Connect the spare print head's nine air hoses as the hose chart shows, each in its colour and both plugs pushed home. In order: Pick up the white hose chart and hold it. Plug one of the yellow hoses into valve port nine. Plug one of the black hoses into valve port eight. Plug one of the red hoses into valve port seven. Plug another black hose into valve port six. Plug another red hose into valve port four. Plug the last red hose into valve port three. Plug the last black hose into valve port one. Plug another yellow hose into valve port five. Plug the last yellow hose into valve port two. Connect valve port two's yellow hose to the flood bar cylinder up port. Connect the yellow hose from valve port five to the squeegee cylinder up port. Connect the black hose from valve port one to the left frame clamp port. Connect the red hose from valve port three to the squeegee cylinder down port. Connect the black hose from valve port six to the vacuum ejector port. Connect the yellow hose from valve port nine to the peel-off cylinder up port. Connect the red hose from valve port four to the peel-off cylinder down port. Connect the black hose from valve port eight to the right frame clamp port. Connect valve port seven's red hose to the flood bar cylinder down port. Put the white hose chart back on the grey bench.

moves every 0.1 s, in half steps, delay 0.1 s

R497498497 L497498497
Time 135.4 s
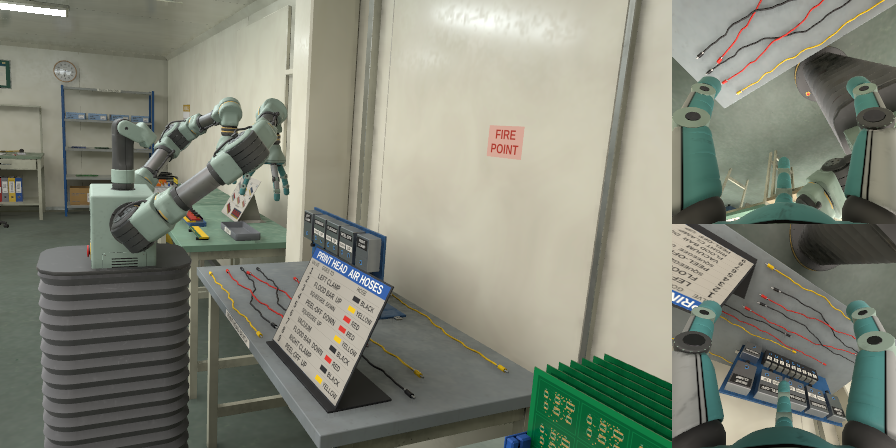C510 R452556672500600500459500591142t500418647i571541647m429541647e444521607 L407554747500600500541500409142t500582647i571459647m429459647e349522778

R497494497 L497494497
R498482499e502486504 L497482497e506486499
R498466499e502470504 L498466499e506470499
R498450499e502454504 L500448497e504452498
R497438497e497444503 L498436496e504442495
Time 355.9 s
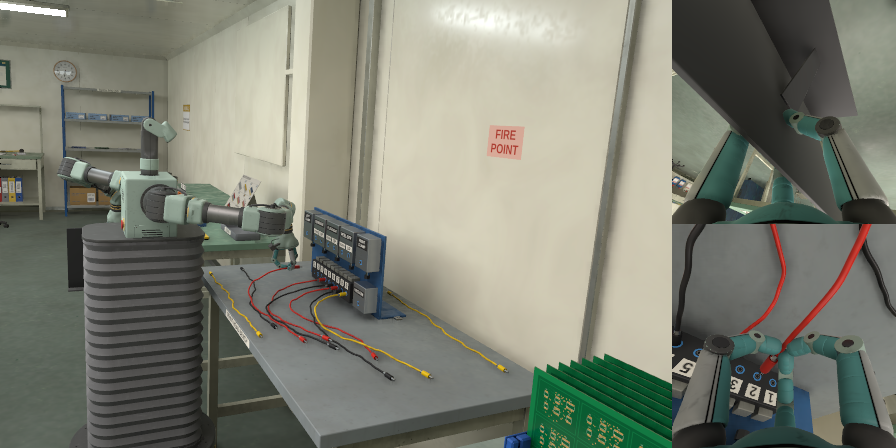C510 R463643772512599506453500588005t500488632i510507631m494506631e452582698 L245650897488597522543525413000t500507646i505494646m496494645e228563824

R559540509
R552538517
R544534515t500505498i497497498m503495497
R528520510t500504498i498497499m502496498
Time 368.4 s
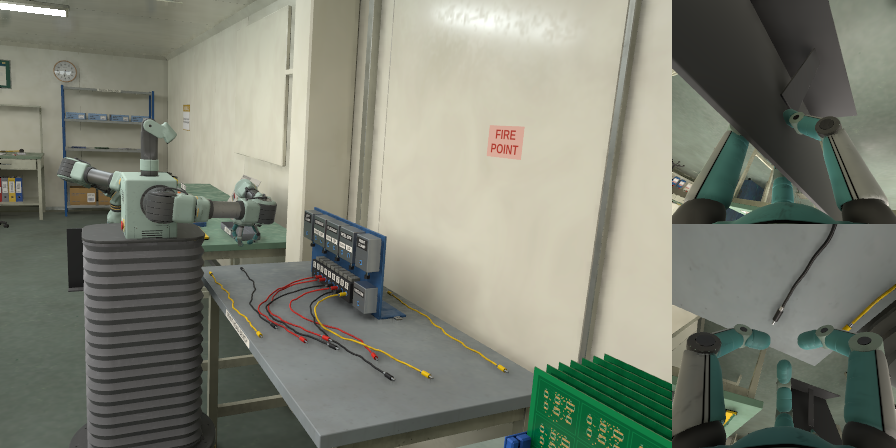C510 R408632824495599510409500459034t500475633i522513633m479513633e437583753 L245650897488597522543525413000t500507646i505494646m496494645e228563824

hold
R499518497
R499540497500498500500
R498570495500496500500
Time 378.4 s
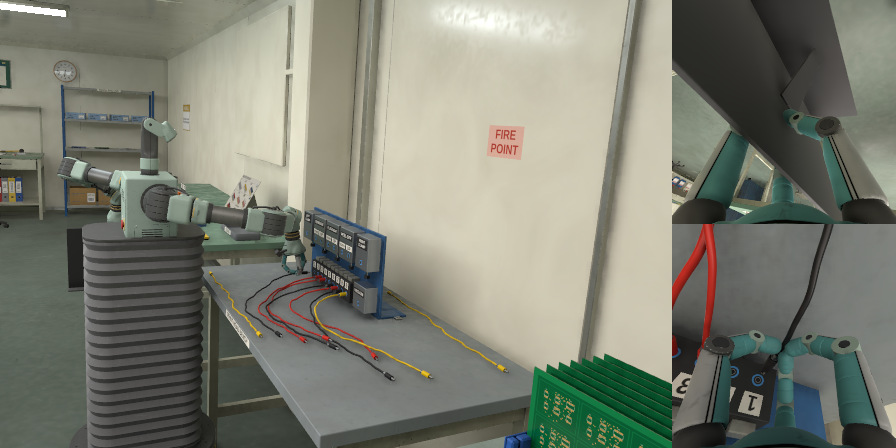C510 R468653793514599505463500593004t500488633i508506632m494506632e450588720 L245650897488597522543525413000t500507646i505494646m496494645e228563824

R510492498501498498500
R513490499501496498500
R513492499501496498500
R513494501503496499500
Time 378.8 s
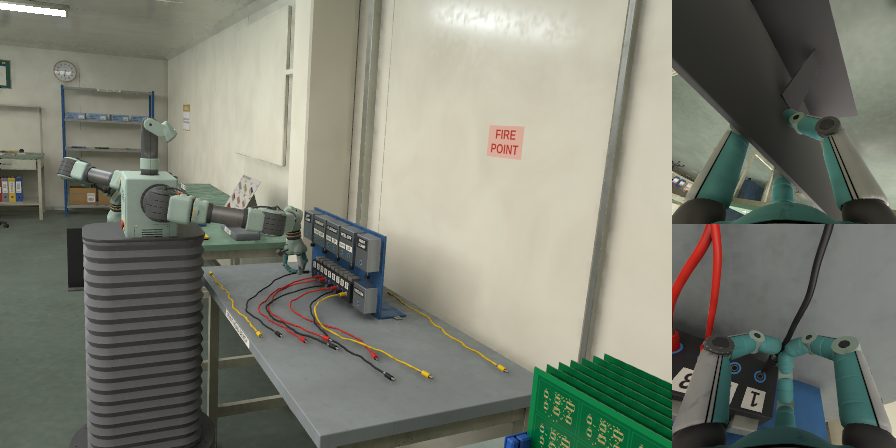C510 R470652793515599506462500593004t500488633i508506631m494506632e450588720 L245650897488597522543525413000t500507646i505494646m496494645e228563824

R511498500
R508500501
R508500501500500500500
R507500503
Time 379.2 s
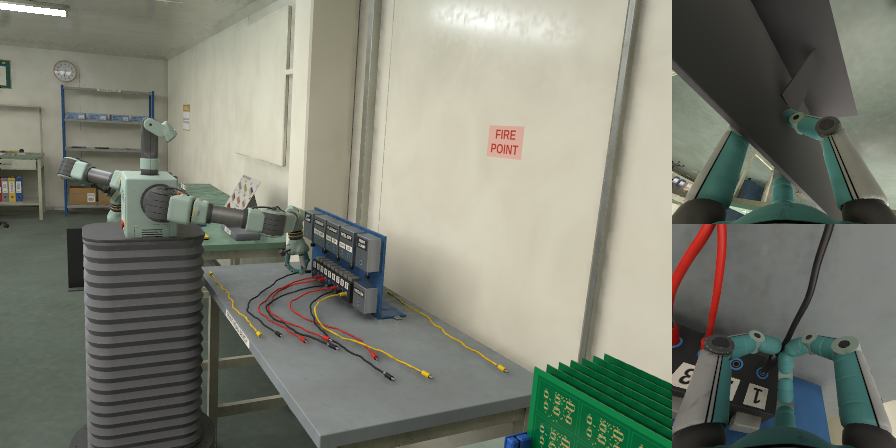C510 R472652794515599507461500592004t500488633i508506631m494506632e450588721 L245650897488597522543525413000t500507646i505494646m496494645e228563824

R509500504
R508500501
R508498501
R511496500
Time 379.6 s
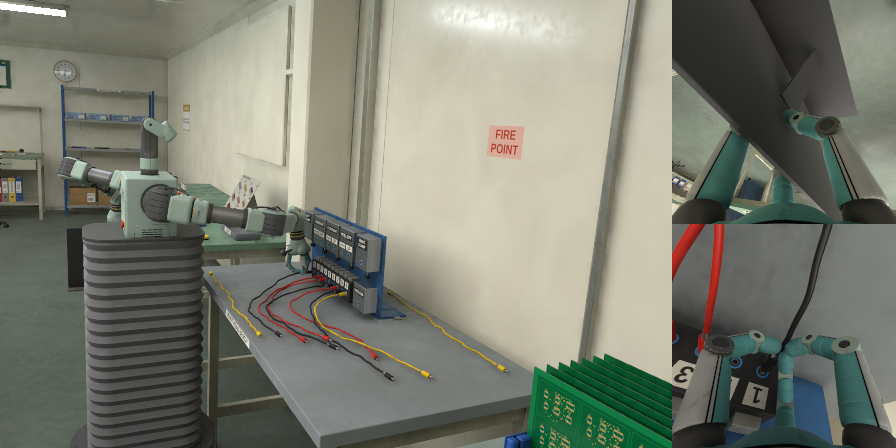C510 R473652795515599506461500592004t500488633i508506631m494506632e449588722 L245650897488597522543525413000t500507646i505494646m496494645e228563824

R511494500t500506497i495496497m504496497
Rt500506496i494495496m505495496
Rt500507496i493495495m506494495
Rt500508495i492494494m506494494
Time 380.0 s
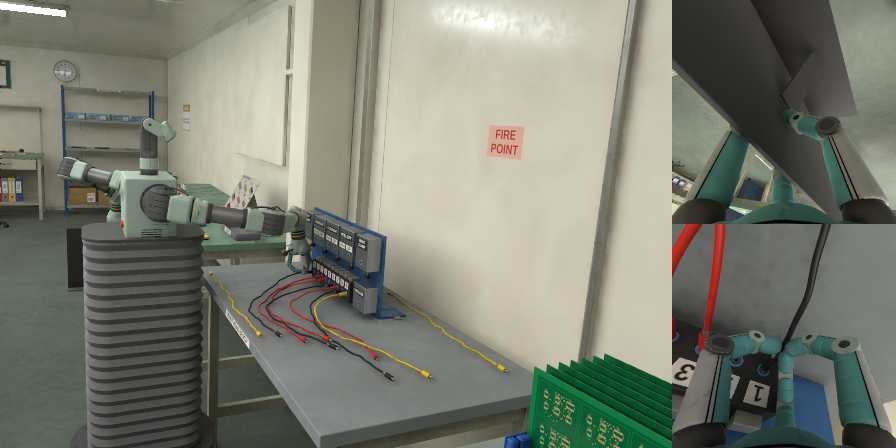C510 R474652795515599506461500592003t500488633i508506632m495506632e449588723 L245650897488597522543525413000t500507646i505494646m496494645e228563824

R505498498t500509494i491493493m507493493
Ri490493493m508493492
hold
R503496497502500495500t500514490i485490487m513490487
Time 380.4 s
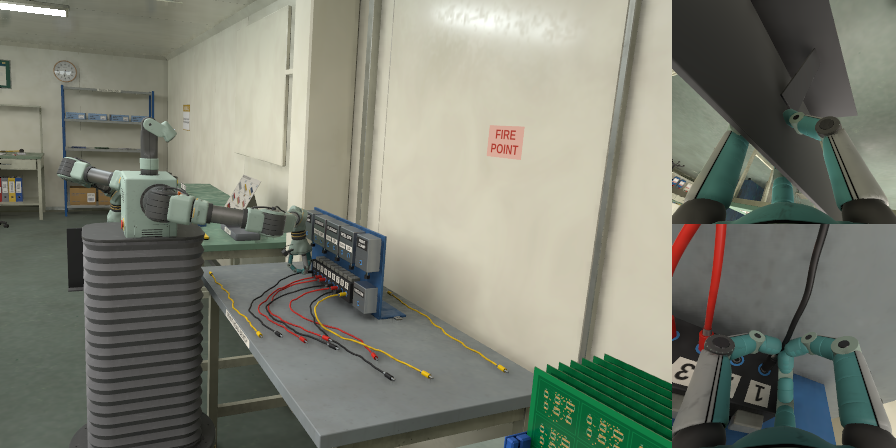C510 R475652795515599506461500592003t500488633i507505631m495505632e449588723 L245650897488597522542525413000t500507646i505494646m496494645e228563824

R503496497507500485500t500518486i480487480m518487480
R504498495511500476500t500519485i479487479m518487480
R506498496513500471500
R506498496514500469500
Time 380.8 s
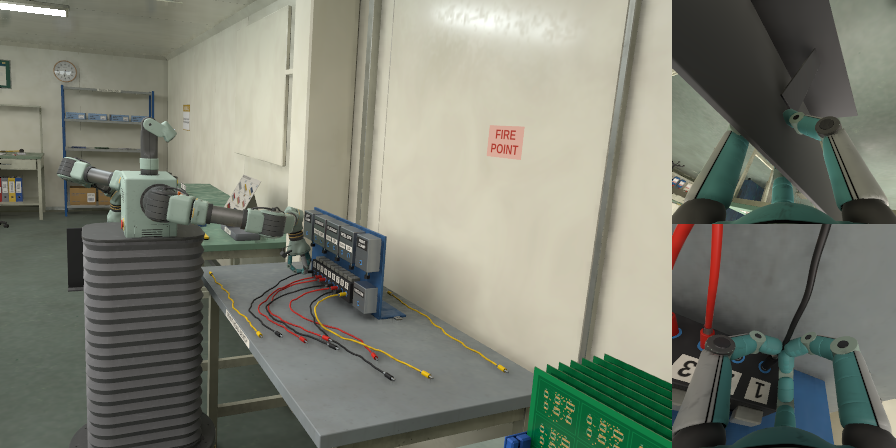C510 R475652795523597510461500592002t500489633i507505631m496505631e450589720 L245650897488597522543525413000t500507646i505494646m496494645e228563824

R506496496516500470500
R508496497513500475500
R512496499
R515496500
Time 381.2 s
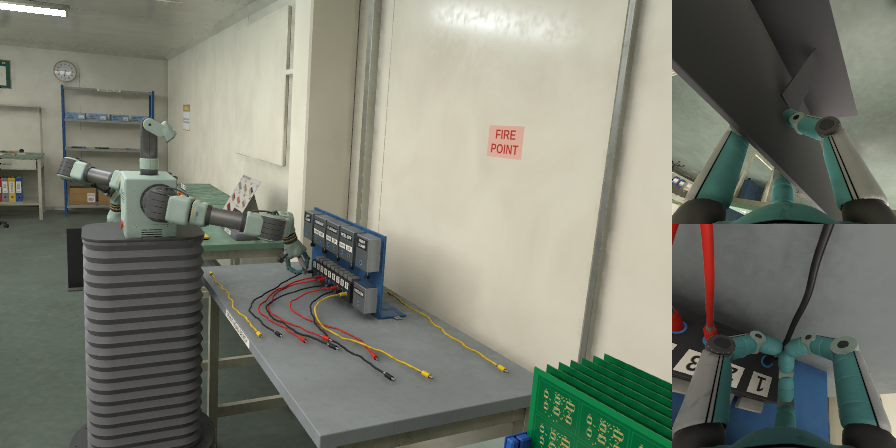C510 R475652795538591517460499592001t500489633i507505631m496505631e450591715 L245650897488597522543525413000t500507646i505494646m496494645e228563824

R517496501
R519494502
R521494503
R523496504
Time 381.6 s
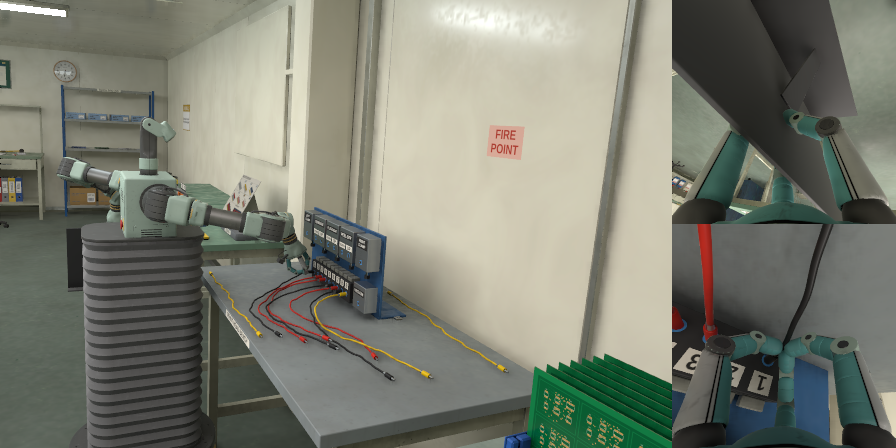C510 R476652796539590518460499592001t500489632i507505631m497505631e450592715 L245650897488597523543525413000t500507646i505494646m496494645e228563824

R522496501501502498500
hold
hold
R508496497t500518486
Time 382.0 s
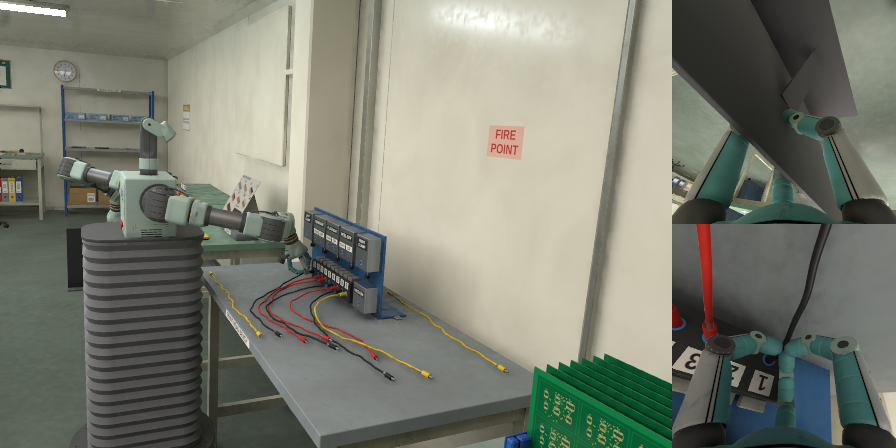C510 R477652796539590518461499592001t500489632i507505631m497505631e450592715 L245650897488597523543525413000t500507646i505494646m496494645e228563824

R503496497t500512490i485490486m511490487
Rt500500497i499498497m498498497
R503496499t500492500i509504501m487504502
Rt500491500i511505502m485505502
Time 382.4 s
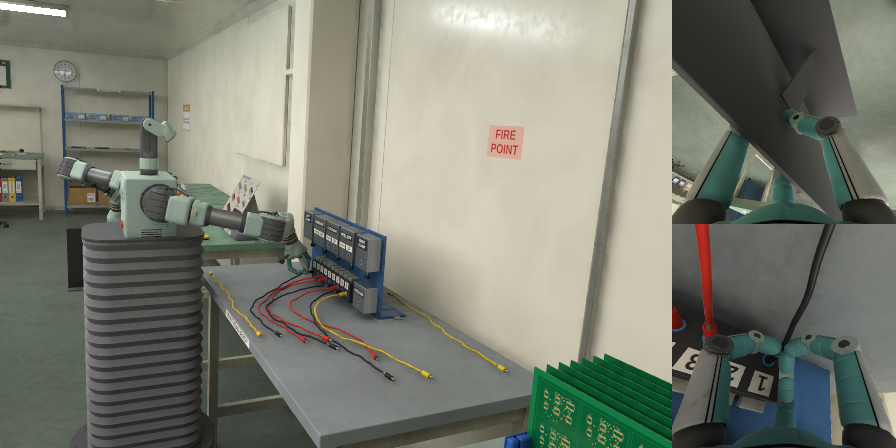C510 R477652796540590518461499592006t500486631i509505630m494505629e450592715 L245650897488597522543525413000t500507646i505494646m496494645e228563824

Rt500492502i511506503m485506504
R500498496t500497501i505503502m493503502
Ri501501500
hold
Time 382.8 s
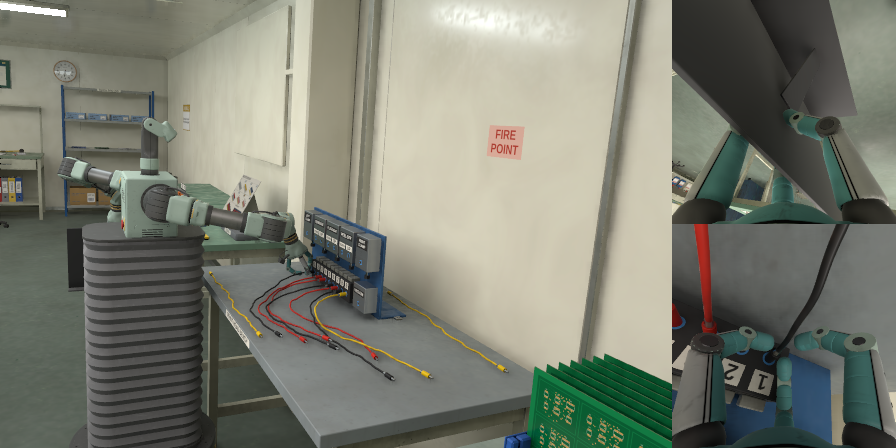C510 R477652796540590518461499592026t500479633i519511633m482511633e450592715 L245650897488597522543525413000t500507646i505494646m496494645e228563824

hold
hold
hold
R500500496m499499500
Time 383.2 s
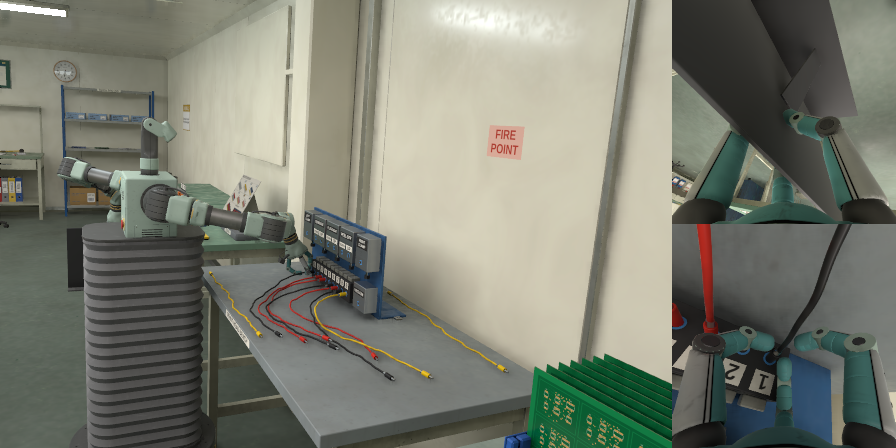C510 R477652796540590518461499592026t500479633i518511633m482511633e450592715 L245650897488597522543525413000t500507646i505494646m496494645e228563824

hold
hold
R493480492m500499500
R482462487499500502500t500496500i503502500m496502500
R464446482498500505500i504502500m496502500
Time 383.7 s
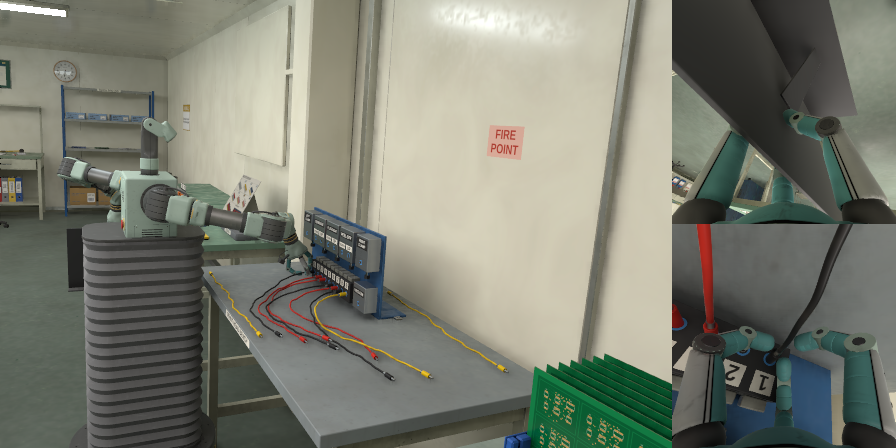C510 R477652796540590518461499592026t500479633i518511633m481510633e450591715 L245650897488597522543525413000t500507646i505494646m496494645e228563824

R448440474496500509500m497502500
R427436467493498515500m499501500
R410436462489492519500
R398446469489480519500t500499500
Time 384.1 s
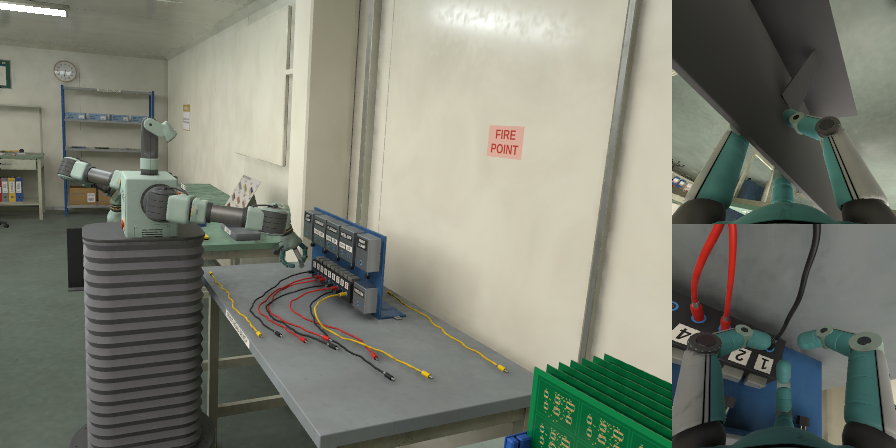C510 R469643792536592516461499592034t500476633i522512633m478512633e451584712 L245650897488597522543525413000t500507646i505494646m496494645e228563824

R395460479490470517500
R401474491492462514500
R410484501493458510500
R416490506495456506500
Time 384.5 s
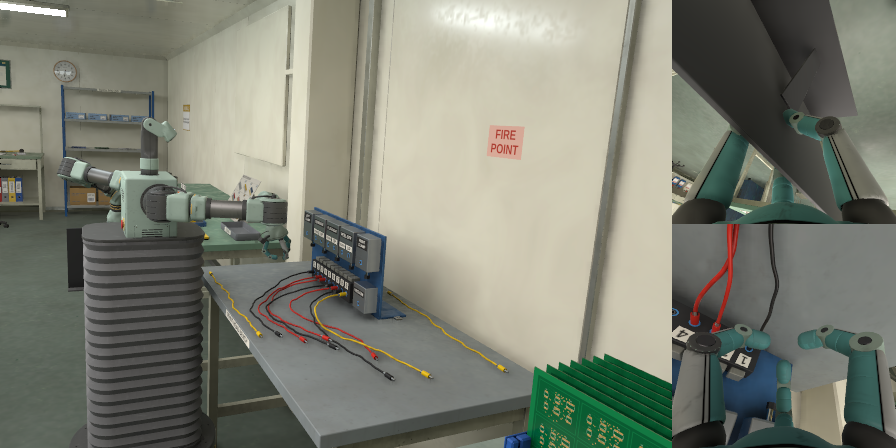C510 R450635789523596516445500583034t500475633i522513633m478512633e452575711 L245650897488597522543525413000t500507646i505494646m496494645e228563824

R420494508496454505500
R422494509496454505500
R423494509496454505500
R423494509497456503500e497508531
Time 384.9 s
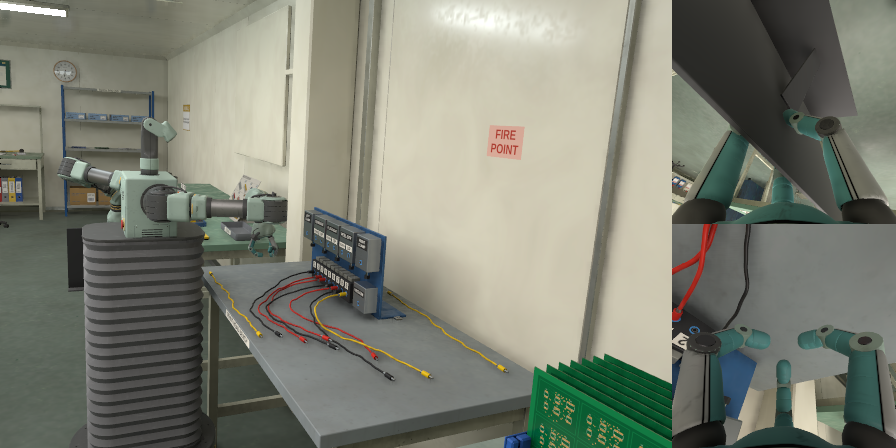C510 R437634791517597518427501568034t500475633i522513633m478512633e452575714 L245650897488597522543525413000t500507646i505494646m496494645e228563824

R423496509497456503500e495510535
R423496509497456503500e494510539
R423494509497456503500e491508544
R423494509497456503500
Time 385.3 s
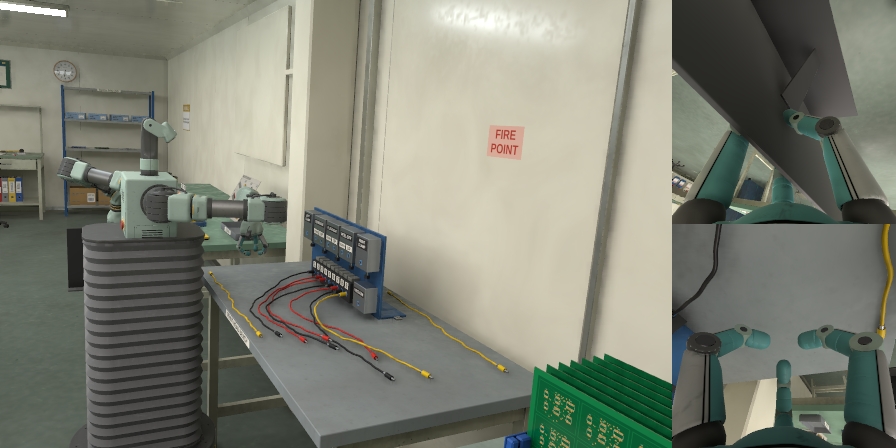C510 R424634793511598519411501546034t500475633i522513633m478512633e451577719 L245650897488597522543525413000t500507646i505494646m496494645e228563824

R423496509495456502500
R423496509495456502500
R423494509495454502500
R423494509495454502500
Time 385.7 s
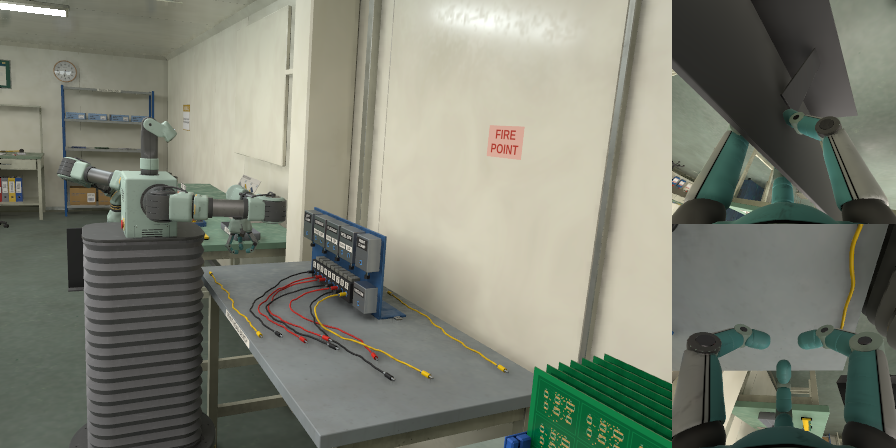C510 R411633795504598518402500521034t500475633i522513633m478512633e449577727 L245650897488597522543525413000t500507646i505494646m496494645e228563824

R423494509496456500500
R423494509496456500500
R422494509496456500500
R423494509496456500500e470506566
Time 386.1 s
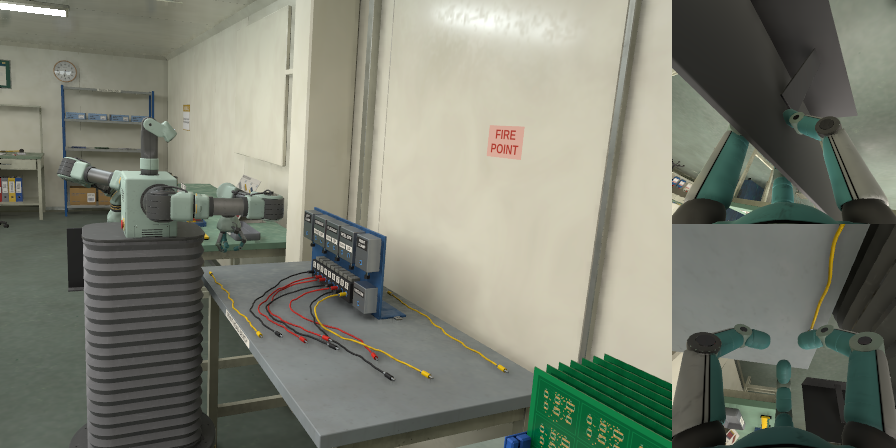C510 R397633797499599515400500494034t500475633i522513633m478512633e446576737 L245650897488597522543525413000t500507646i505494646m496494645e228563824

R425494510496456500500
R433496507496462498500
R445496506498468499500
R464498501498480499500
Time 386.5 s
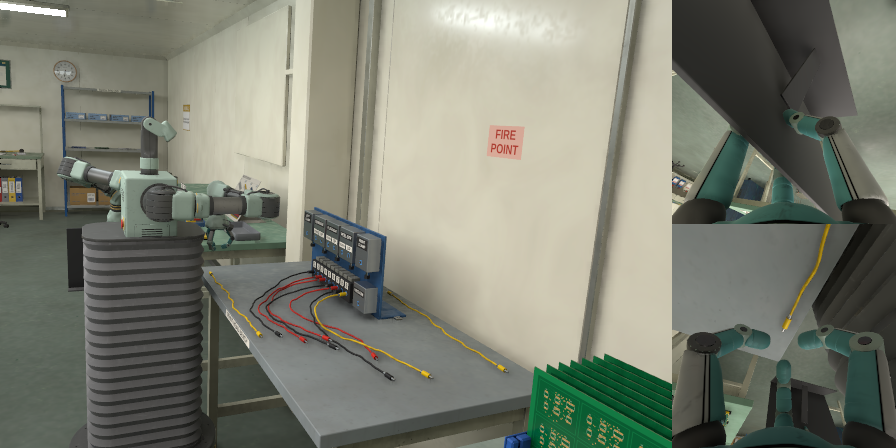C510 R384632799496599512405500469034t500475633i522513633m478512633e441577748 L245650897488597522543525413000t500507646i505494646m496494645e228563824

hold
hold
hold
R498516495498498499500
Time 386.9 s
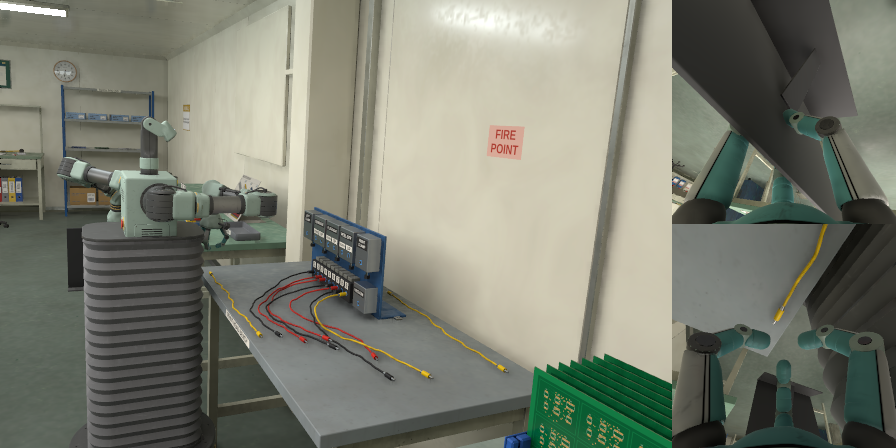C510 R380632800496599511408500461034t500475633i522513633m478512633e439577751 L245650897488597522542525413000t500507646i505494646m496494645e228563824

R498538495496496498500
R496568494493492497500e487560514
R495590491491490496500e483578514
R495604491491492496500e480590511
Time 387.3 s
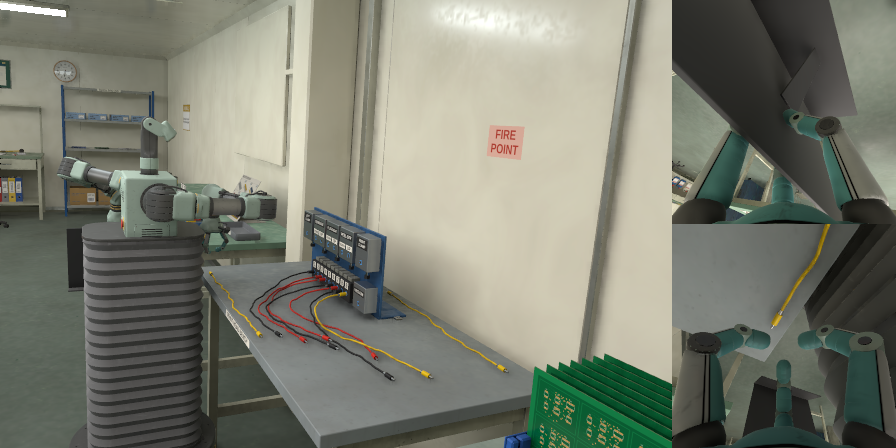C510 R380638800496600508409500459034t500475633i522513633m478512633e438581752 L245650897488597522543525413000t500507646i505494646m496494645e228563824

R495606491491492496500e477590507
R497592492
R498572495
R500552496
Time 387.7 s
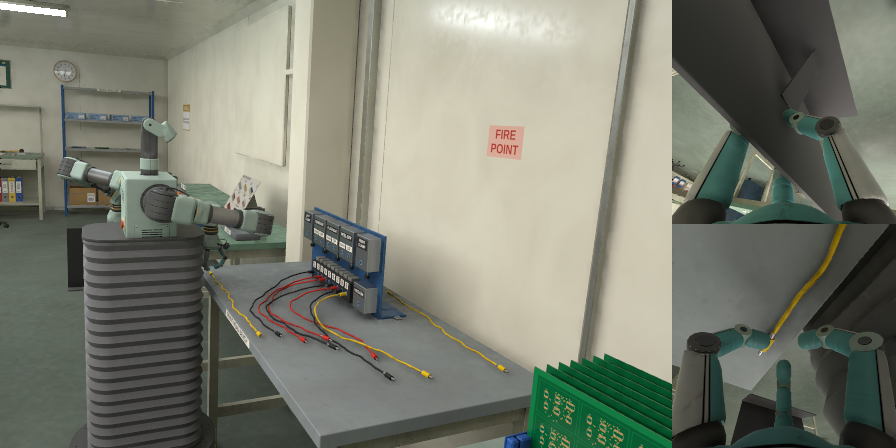C510 R379657799498600502411499454034t500475633i522513633m478512633e434599752 L245650897488597522543525413000t500507646i505494646m496494645e228563824

R500538496
R500522496
hold
Rt500504500i497498501m504498500
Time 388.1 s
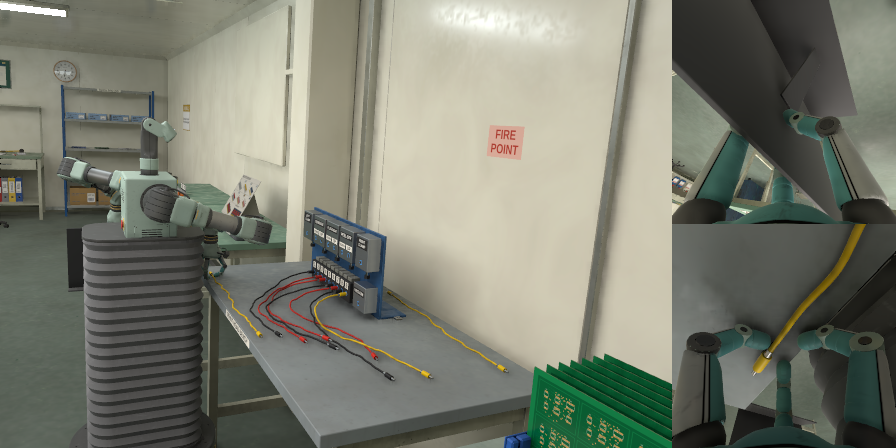C510 R379663799498600503411500454034t500475632i522512632m478512632e434603752 L245650897488597522543525413000t500507646i505494646m496494645e228563824

hold
hold
Rt500503501i497499502m504498501
Ri497499502
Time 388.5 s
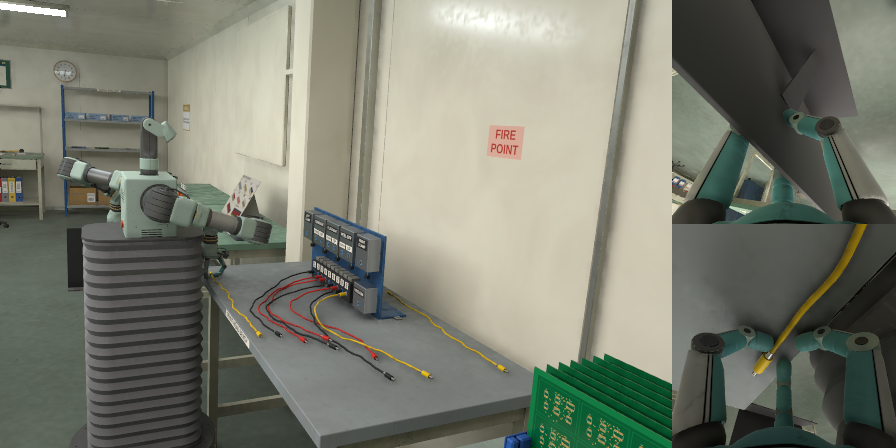C510 R379663799499600503411500454026t500479631i519511631m482510632e434603752 L245650897488597522543525413000t500507646i505494646m496494645e228563824

Rt500502501i497499502m503498501
Rt500503501i497498502m504498501
Rt500503501i497498502m504498501
Rt500503501i497498501m504498501
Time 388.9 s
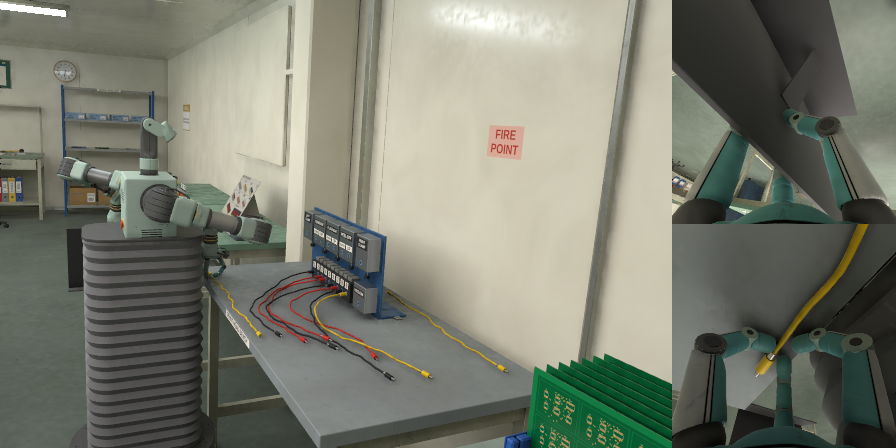C510 R379663799499600503411500454019t500482632i515509631m486508632e434603752 L245650897488597522543525413000t500507646i505494646m496494645e228563824

Rt500503501i497498501m504498501
Rt500503501i497498501m504498501
Rt500503501i497498501m503498501
Rt500504501i497498501m504497501
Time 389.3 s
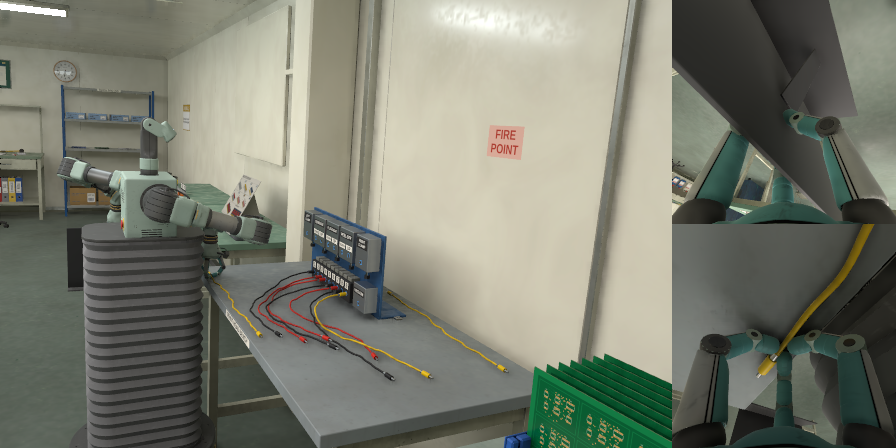C510 R379663799499600503411500454009t500486632i511506631m491506632e434603752 L245650897488597522543525413000t500507646i505494646m496494645e228563824

Ri497498501
Rt500499500i496498500m504497500
Ri496497500m505496500
Ri500499500
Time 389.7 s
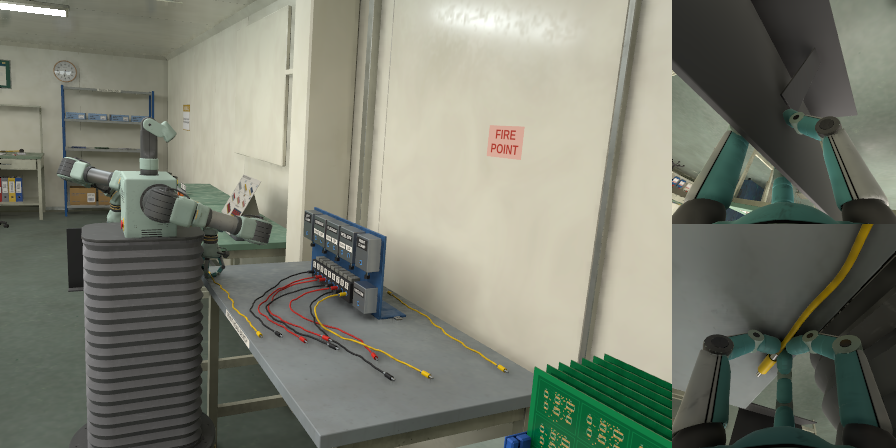C510 R379663799498600503411500454006t500486633i509505632m493505633e434603752 L245650897488597522543525413000t500507646i505494646m496494645e228563824

Ri501501500m504497500
Rm504497500
Rt500502499i498499499m502498498
Rt500505498i494496497m506496496
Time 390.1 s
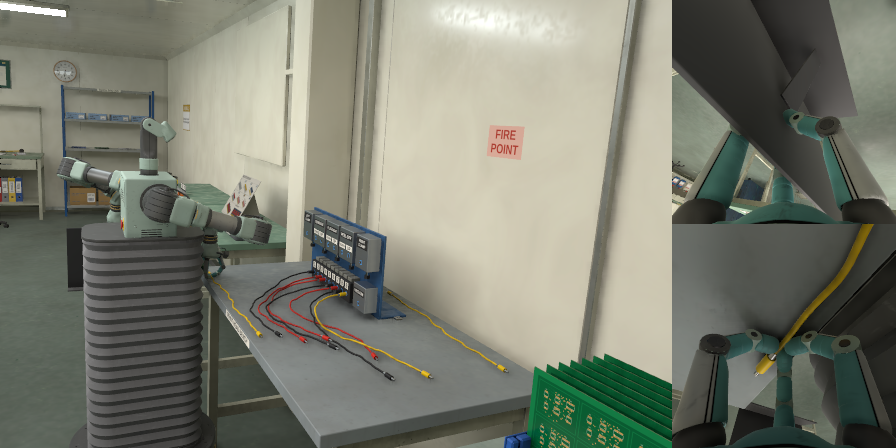C510 R379663799498600503411500454005t500485632i509505632m495503632e434603752 L245650897488597522543525413000t500507646i505494646m496494645e228563824

Rt500508496i490494493m509494492
Rt500508496i490494493m510493492
hold
R500500496
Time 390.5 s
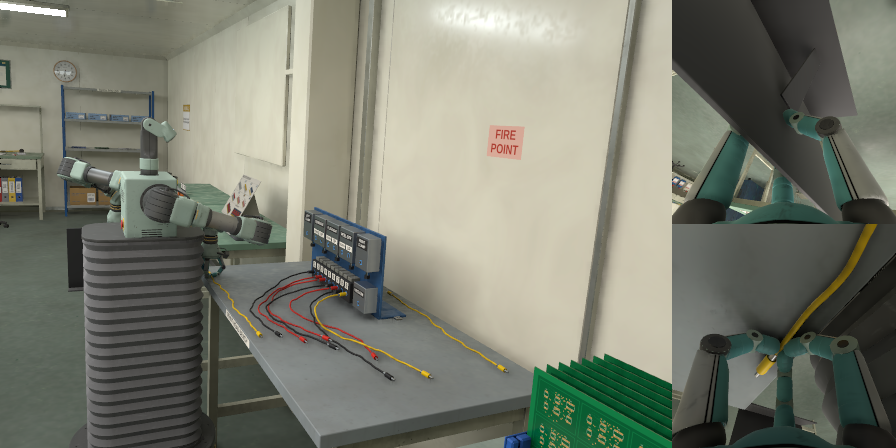C510 R379663799498600503411500454002t500486631i507504631m496503631e434603752 L245650897488597522543525413000t500507646i505494646m496494645e228563824

R500492496
R500482496
R500472496
R501462494t500505498i493496496m507495495
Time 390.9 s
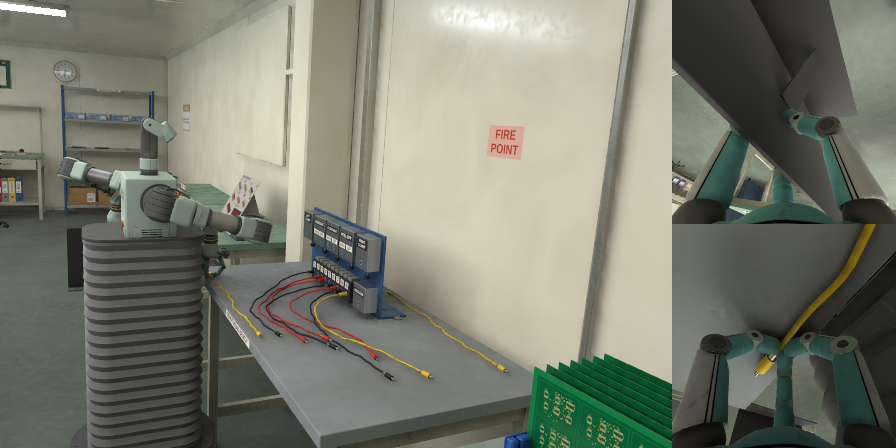C510 R379663799499600502411500454002t500486632i507504631m496503632e434602752 L245650897488597522543525413000t500507646i505494646m496494645e228563824

R501454492t500500501i500500501m500499501
R503446488t500503499i498498499m503498498e509458504
R505440485t500505498i496497497m505496496
R505448485t500501499i496497500m504497499
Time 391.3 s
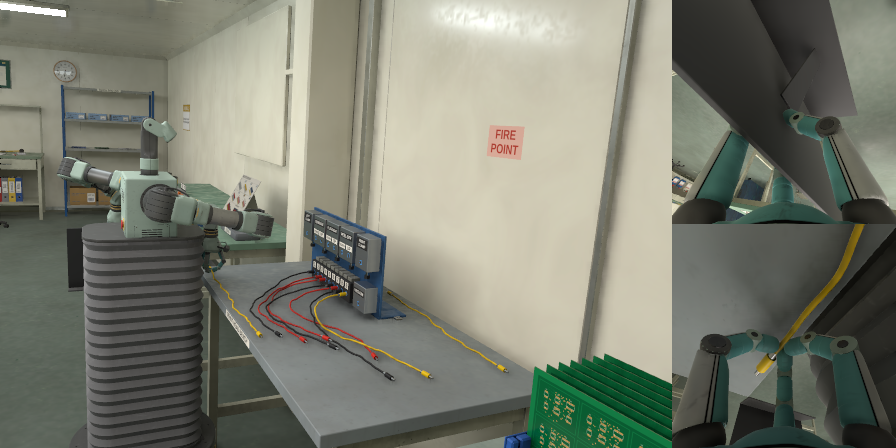C510 R379656798498600503411500454003t500485633i508505633m496503633e435596752 L245650897488597522543525413000t500507646i505494646m496494645e228563824

R505466489
hold
Rt500502499i494497499
hold
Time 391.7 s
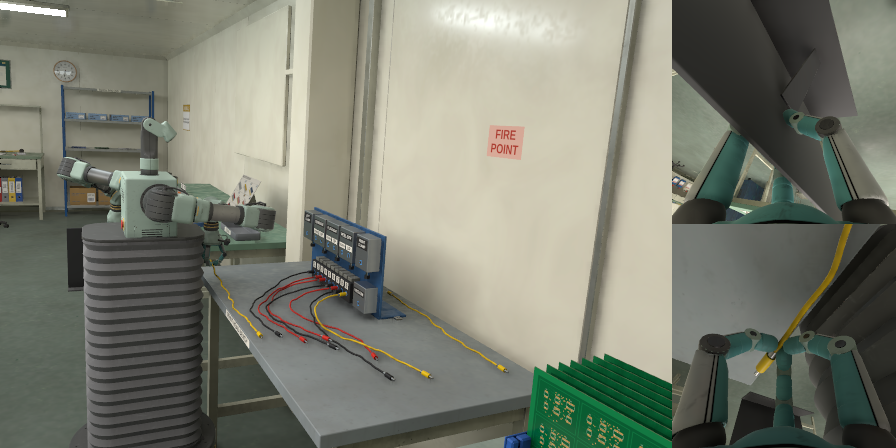C510 R380649796498600503411500454004t500483634i507503634m496502635e437590752 L245650897488597522543525413000t500507646i505494646m496494645e228563824

Ri493497498
Rt500505497i495498495m506497495
Rt500507496i492496493m510496492
Rm509496493
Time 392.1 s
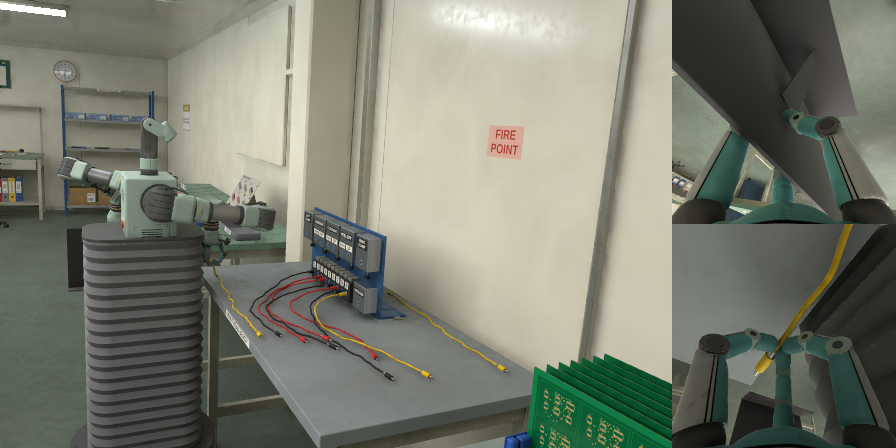C510 R380649796498600502411500454003t500484634i506503635m495502635e437590752 L245650897488597522543525413000t500507646i505494646m496494645e228563824

hold
hold
hold
hold
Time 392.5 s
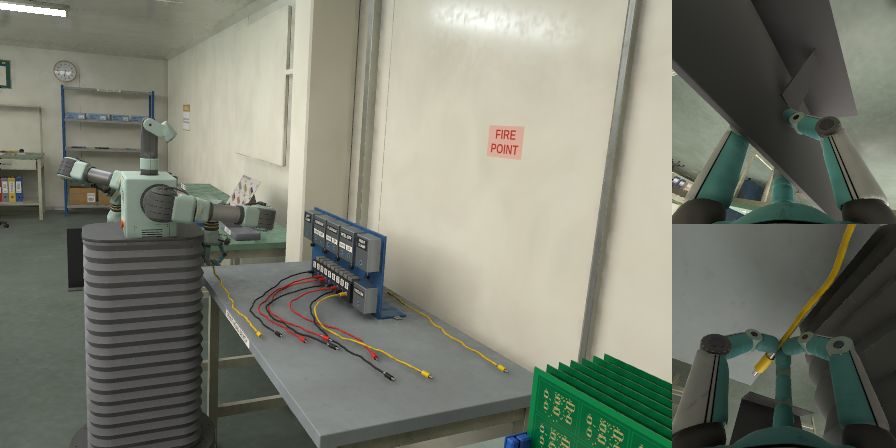C510 R380649796498600502411500454002t500485634i506503634m495502635e437590752 L245650897488597522543525413000t500507646i505494646m496494645e228563824

hold
hold
hold
R508494497500510500500
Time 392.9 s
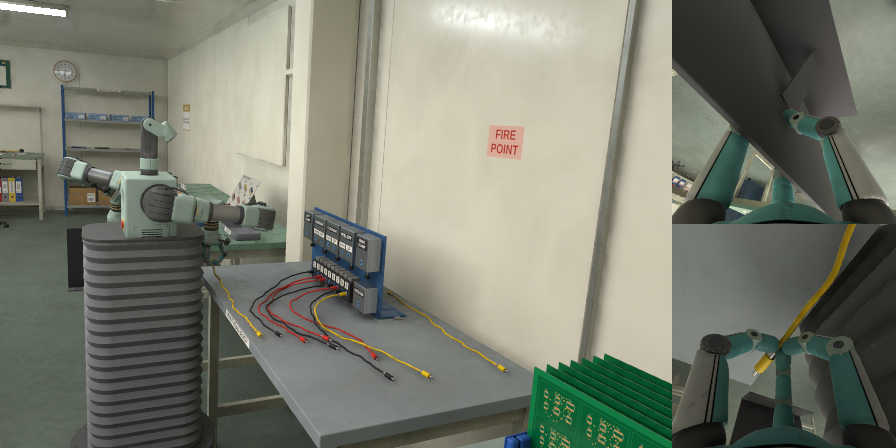C510 R380649796498600502411500454002t500485634i506503634m495502635e437590752 L245650897488597522543525413000t500507646i505494646m496494645e228563824

R520492496500520500500
R532488497500532500500
R541486497500540500500
R546484496500544500500
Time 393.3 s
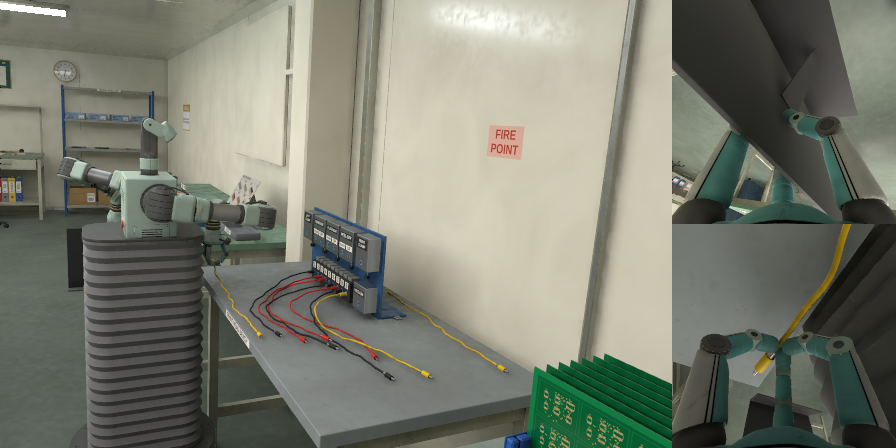C510 R383648796498600502407499463002t500485634i506503634m495502635e438588750 L245650897488597522543525413000t500507646i505494646m496494645e228563824

R546484495500546500500e515480476
R546484495501546498500
R546484496501546498500
R547482497503546499500
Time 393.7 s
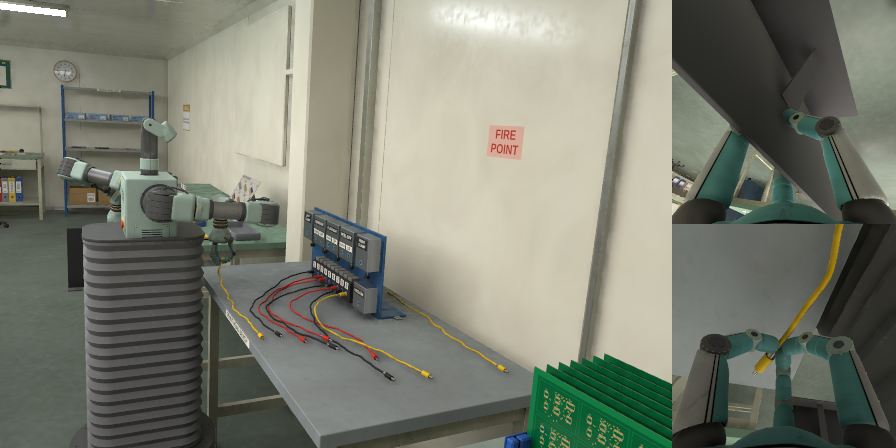C510 R391646796499600503401500489002t500485634i506503634m495502635e442584745 L245650897488597522543525413000t500507646i505494646m496494645e228563824

R547482497502544501500
R546484496500546500500
R546484496500546500500
R546484496500546500500
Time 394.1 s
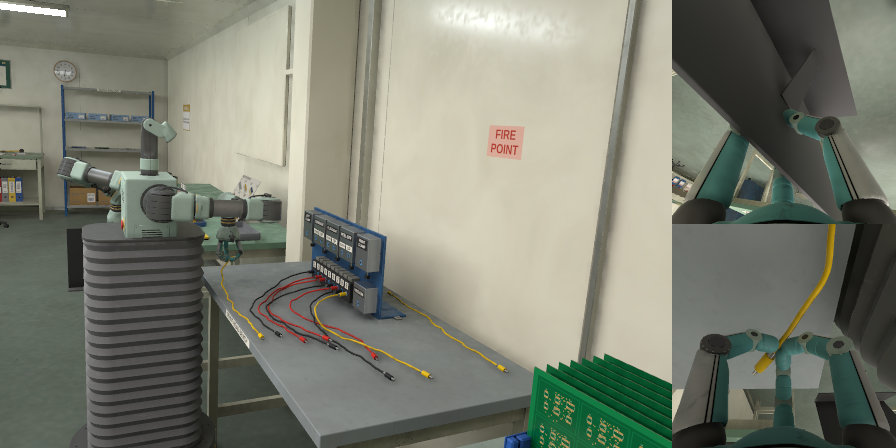C510 R399644796500600503401500516002t500485634i506503634m495502635e444580741 L245650897488597522543525413000t500507646i505494646m496494645e228563824

R546484496500546500500e509480480
R548482495501546498500e509484480
R546484495501546498500e506480481 Le501496503
R548484495501544498500
